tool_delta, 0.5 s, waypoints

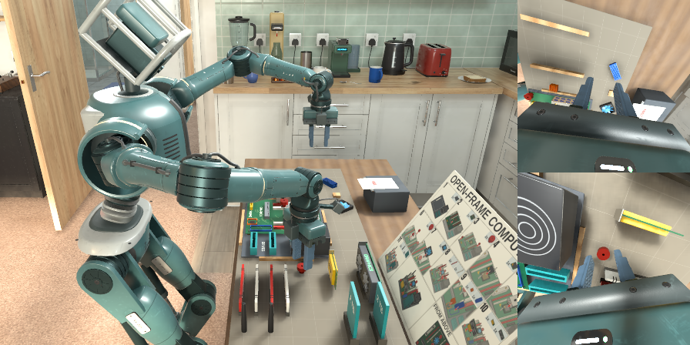R 105 628 846, 0 100 0, 48 0 -88, 38. L 202 516 1345, 1 100 0, 100 -1 -2, 38. Base. Camera 683, 0 42 91, 100 0 0

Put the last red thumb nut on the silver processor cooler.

R499499520500500500500 L500500500
